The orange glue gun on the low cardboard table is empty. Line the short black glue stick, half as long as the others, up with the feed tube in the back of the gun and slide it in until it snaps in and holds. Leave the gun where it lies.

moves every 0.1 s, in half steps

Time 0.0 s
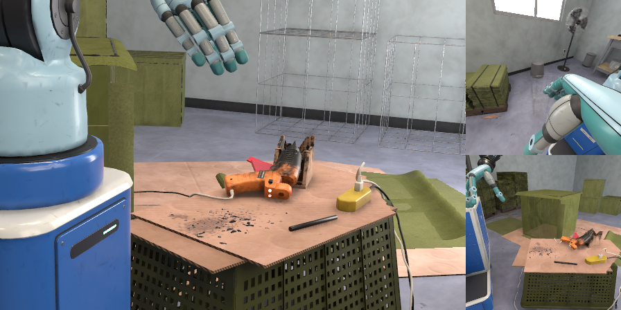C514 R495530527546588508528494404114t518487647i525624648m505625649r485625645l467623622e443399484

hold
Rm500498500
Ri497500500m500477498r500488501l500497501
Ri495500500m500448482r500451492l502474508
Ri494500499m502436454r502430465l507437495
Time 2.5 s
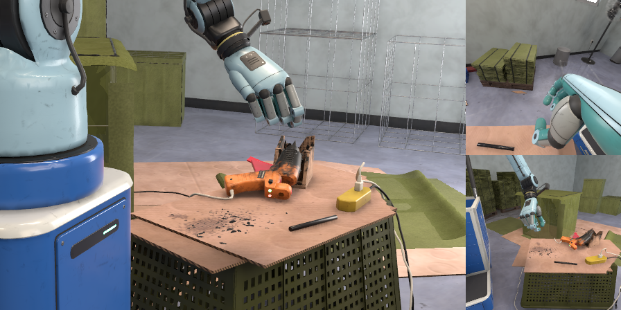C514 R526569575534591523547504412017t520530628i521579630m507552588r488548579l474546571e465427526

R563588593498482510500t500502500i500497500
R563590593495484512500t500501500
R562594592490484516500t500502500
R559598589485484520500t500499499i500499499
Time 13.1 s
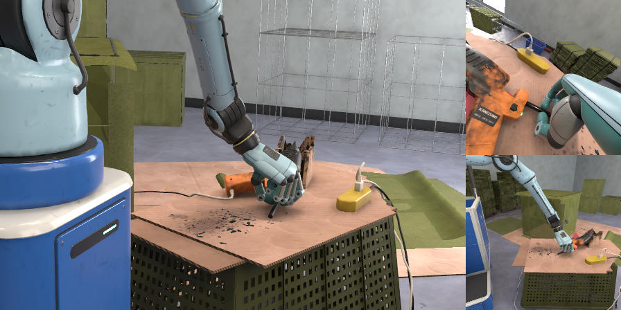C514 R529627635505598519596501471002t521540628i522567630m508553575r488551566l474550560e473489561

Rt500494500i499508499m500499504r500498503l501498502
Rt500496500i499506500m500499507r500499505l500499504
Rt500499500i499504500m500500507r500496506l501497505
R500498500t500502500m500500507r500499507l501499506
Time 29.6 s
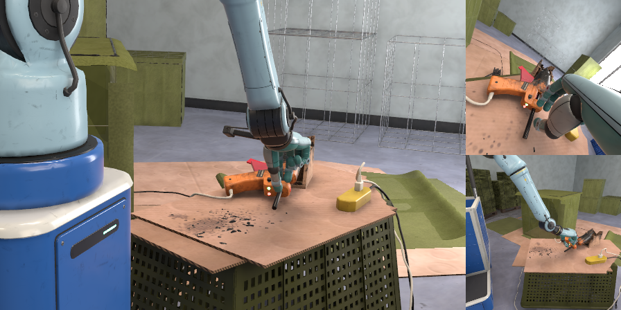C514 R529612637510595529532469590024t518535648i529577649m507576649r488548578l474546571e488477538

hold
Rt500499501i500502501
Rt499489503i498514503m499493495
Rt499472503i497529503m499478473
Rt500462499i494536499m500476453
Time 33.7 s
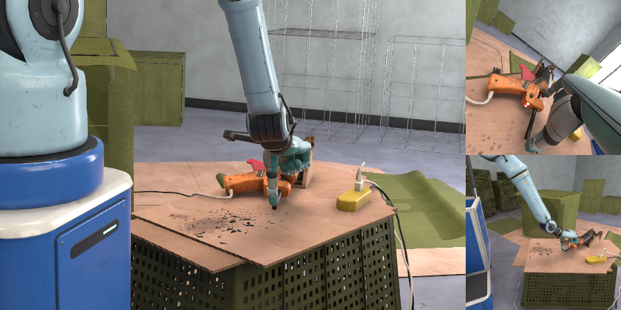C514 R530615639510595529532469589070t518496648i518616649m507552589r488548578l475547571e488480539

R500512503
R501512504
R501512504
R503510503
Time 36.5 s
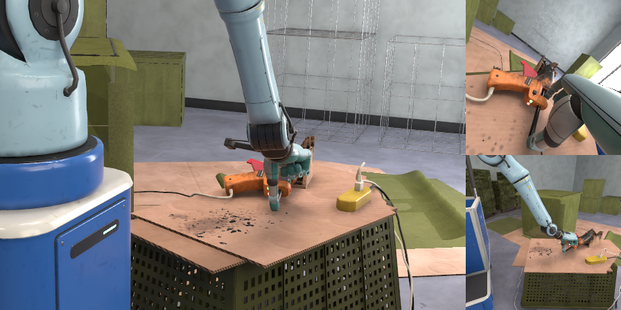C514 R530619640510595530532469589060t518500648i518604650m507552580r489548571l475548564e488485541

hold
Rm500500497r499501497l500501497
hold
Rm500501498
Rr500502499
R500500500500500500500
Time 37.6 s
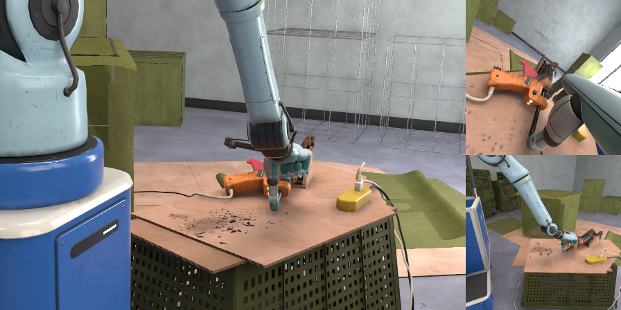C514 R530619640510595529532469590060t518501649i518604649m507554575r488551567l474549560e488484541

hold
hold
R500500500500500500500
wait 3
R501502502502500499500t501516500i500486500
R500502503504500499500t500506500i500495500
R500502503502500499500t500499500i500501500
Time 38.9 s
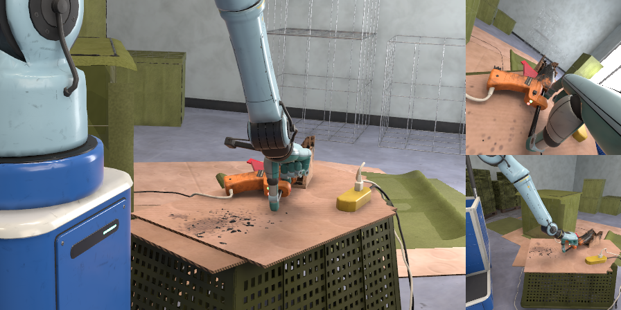C514 R530619640510595529532469590064t518498648i518606649m507554575r488551567l474549560e488484541

R498472494
R495456488t500501501
R493442482t500499500i500504500m500499506r500500503l501498503
R488424473509500495500i500505500m500499507r500499505l500498506
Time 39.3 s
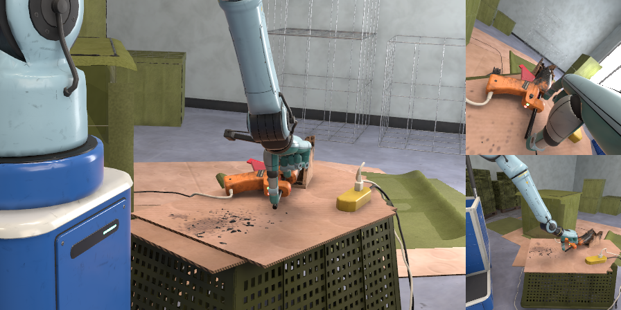C514 R530614639510595529532469590063t518499649i518607649m507554575r488551567l474549561e488479539

R482410463519502489500t500500499m500500507r500498505l500499505
R476404452528502484500t500501500m500500507r500497507l500499503
R473404447533502480500m500499506l500500502
R471406444537502479500m500499505r500499505l500500502
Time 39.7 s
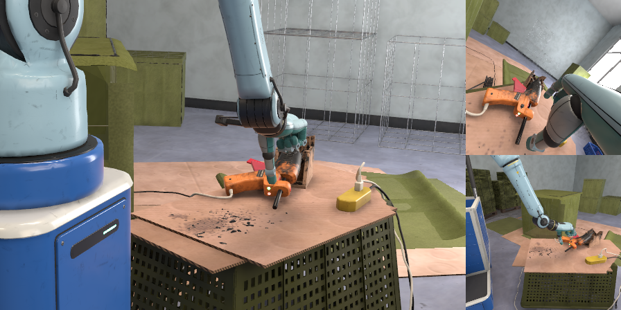C514 R527598633517590541530456584065t518499648i518611649m507552586r488548576l474547567e484468532

R470412442537502479500l501500502
R472424448530502483500r500500502l501500502
R477440457521502488500l500500502
R485462473513502494500l500500502
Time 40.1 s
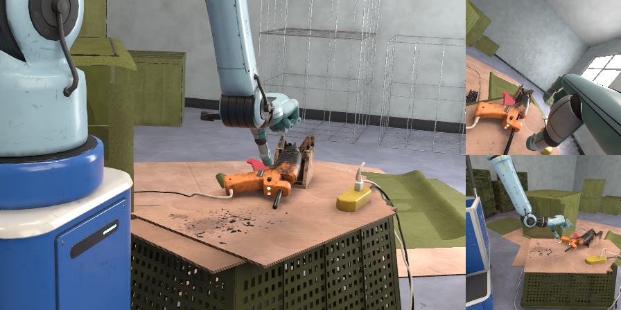C514 R523584625526579556526439575064t518500648i518611649m507552588r488548578l475547569e480461526

R493482485507500496500
hold
hold
R500498500
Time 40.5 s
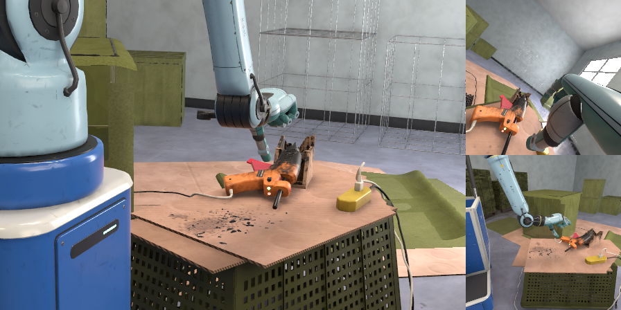C514 R522582623528577558525436573064t518500648i518611649m507552588r488548579l474547570e479460525

hold
hold
hold
hold
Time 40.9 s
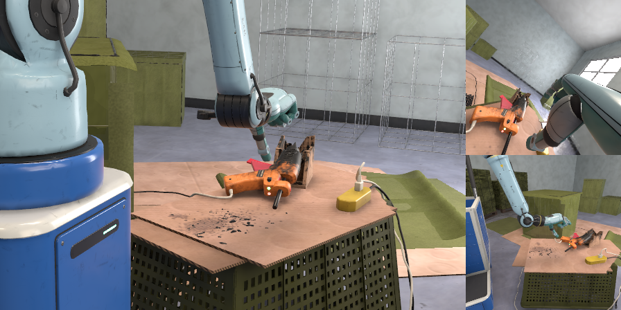C514 R522582623528577558525436573064t518500648i518611649m507552588r488548579l474547570e479460525

hold
hold
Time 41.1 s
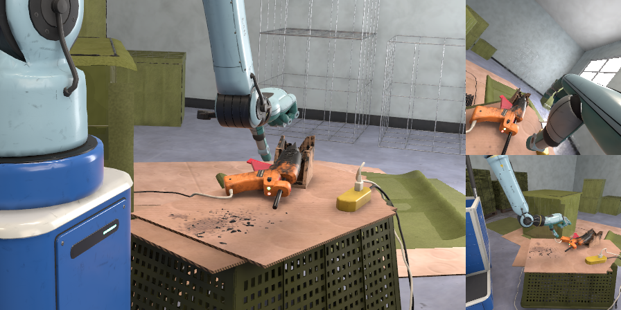C514 R522582623528577558525436573064t518500648i518611649m507552588r488548579l474547570e479460525

hold
hold
hold
R500500500
done
